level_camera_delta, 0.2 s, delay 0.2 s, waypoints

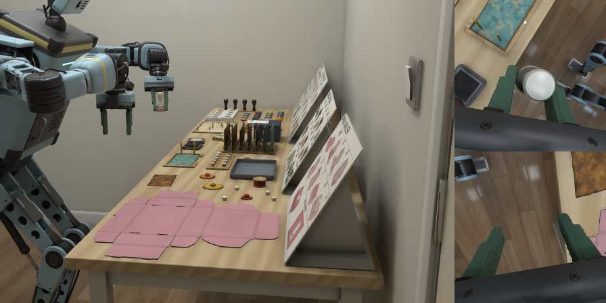R -347 365 1736, 0 100 0, 99 0 -14, 66. L -255 356 2127, 9 88 -46, -98 0 -20, 32. Base. Camera 533, 0 24 97, 100 0 0

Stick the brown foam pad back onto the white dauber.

R500499501500500500500 L501500502500501500494 B497549500
